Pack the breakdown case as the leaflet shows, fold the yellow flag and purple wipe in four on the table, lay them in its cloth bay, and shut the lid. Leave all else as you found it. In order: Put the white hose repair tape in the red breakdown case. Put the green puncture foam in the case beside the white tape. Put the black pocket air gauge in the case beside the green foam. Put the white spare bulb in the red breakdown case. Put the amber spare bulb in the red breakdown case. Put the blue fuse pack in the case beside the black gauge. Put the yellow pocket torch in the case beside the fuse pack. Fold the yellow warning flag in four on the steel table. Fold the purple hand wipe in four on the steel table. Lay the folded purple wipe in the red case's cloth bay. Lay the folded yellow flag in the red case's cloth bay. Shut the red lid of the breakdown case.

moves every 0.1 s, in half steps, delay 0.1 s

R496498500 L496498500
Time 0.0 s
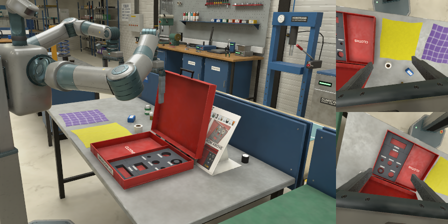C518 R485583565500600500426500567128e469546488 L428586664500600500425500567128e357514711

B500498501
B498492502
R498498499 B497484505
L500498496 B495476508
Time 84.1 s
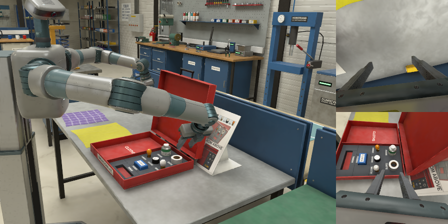C518 R524631549475575561592500538047e474552464 L482634725525596511460501591128e384558742

L574500653506494487500
L576502651506494490500
L572512642505494492500
L562534619504496493500
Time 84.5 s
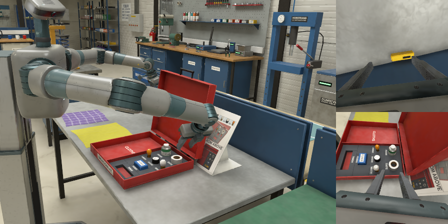C518 R524631549475576560592500538047e474552464 L494635750531594514457501590128e387559742

L548558589504496493500
L530576554
L516574527
L507550507
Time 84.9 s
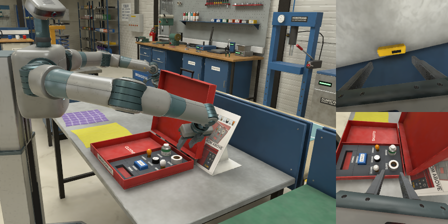C518 R525631549475576560592500538047e474551464 L501644765533593516455501589128e396563739

hold
hold
hold
L500498496
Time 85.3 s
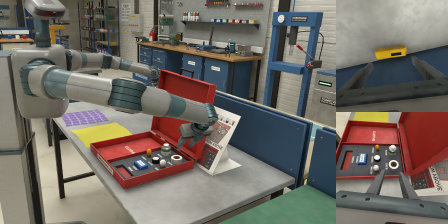C518 R524631549475575560592500538047e474551464 L502649766533593516455501589128e398566738

hold
hold
hold
L499496494
L500496493
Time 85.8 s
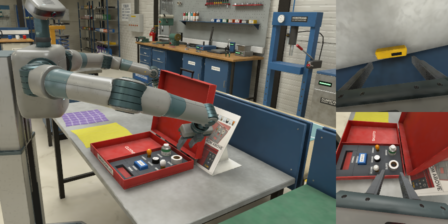C518 R524631549475575560592500538047e474551464 L502649766533593516455501589128e398566738

hold
hold
hold
hold
L496526500
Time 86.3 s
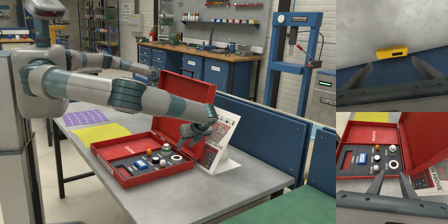C518 R524631549475575560592500538047e474551464 L503649765533593516455500589128e398566738

L494554501502502501500e518518490
L492572502
L494564501
L496542500500500500500
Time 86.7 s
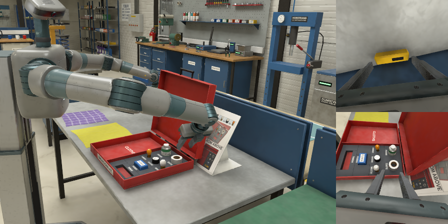C518 R524631549475575560592500538047e474552464 L502658766533593516456500590128e399568737

hold
hold
L498498499500500500493
hold
